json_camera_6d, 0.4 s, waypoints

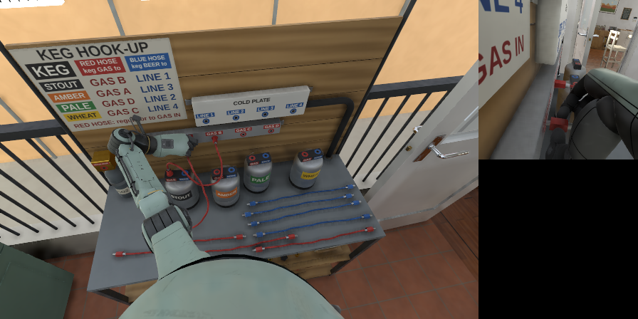R -213 -52 930, 16 14 98, 98 -9 -15, 5, tips 21 39 128, 24 72 131, 8 54 76, -14 51 68. Base. Camera 953, 0 -63 -78
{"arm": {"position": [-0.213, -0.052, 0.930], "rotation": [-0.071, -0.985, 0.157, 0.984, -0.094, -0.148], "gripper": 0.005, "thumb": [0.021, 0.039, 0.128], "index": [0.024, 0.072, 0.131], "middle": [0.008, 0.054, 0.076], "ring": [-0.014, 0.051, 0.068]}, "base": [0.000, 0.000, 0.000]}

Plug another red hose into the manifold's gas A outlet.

{"arm": {"position": [-0.217, -0.061, 0.938], "rotation": [-0.013, -0.988, 0.156, 0.982, -0.042, -0.184], "gripper": 0.000, "thumb": [0.025, 0.060, 0.118], "index": [0.028, 0.053, 0.119], "middle": [0.008, 0.054, 0.076], "ring": [-0.014, 0.051, 0.069]}, "base": [0.000, 0.000, 0.000]}
